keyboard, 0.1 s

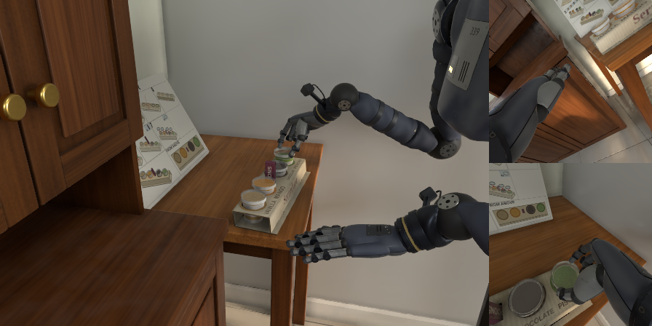R 116 418 1060, -45 87 -19, -39 0 92, 36, tips 15 12 124, 15 79 125, 7 45 63, -10 43 56, -22 42 51. L 175 475 582, -30 95 8, 91 31 -26, 31, tips 55 -104 74, 27 -144 97, 4 -155 100, -18 -145 97, -40 -123 85. Base. Camera 1302, 0 40 92, 100 1 0

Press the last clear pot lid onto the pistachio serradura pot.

R> x16
